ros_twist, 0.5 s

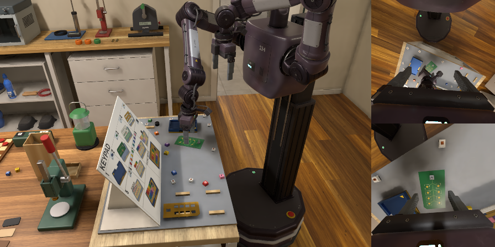R 447 -3 45, 0 0 -100, 65 76 0, 76. L 307 17 335, 0 0 -100, 0 100 0, 110. Base. Camera 828 955 800, -30 -78 -56, -93 37 -3

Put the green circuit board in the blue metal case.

right_twist: {linear: {x: 0.001, y: 0.000, z: -0.047}, angular: {x: 0.00, y: 0.00, z: 0.00}}
right_gripper: {position: 0.076}
left_twist: {linear: {x: 0.000, y: 0.000, z: 0.000}, angular: {x: 0.00, y: 0.00, z: 0.00}}
left_gripper: {position: 0.110}
cmd_vel: {linear: {x: 0.000, y: 0.000}, angular: {z: 0.000}}
